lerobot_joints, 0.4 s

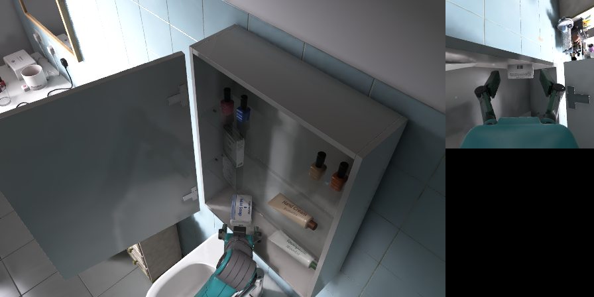R joints 24 59 91 52 -111 -30, 1021 -136 1243, 59 54 -60, -68 74 0, 76. Camera 607 -542 2203, 45 51 -73, 74 -67 -1
{"j1.pos": 24.1, "j2.pos": 59.0, "j3.pos": 90.8, "j4.pos": 51.6, "j5.pos": -111.2, "j6.pos": -30.1, "grip.pos": 79}

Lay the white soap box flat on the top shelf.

{"j1.pos": 20.5, "j2.pos": 60.0, "j3.pos": 86.7, "j4.pos": 47.8, "j5.pos": -108.5, "j6.pos": -31.3, "grip.pos": 79}
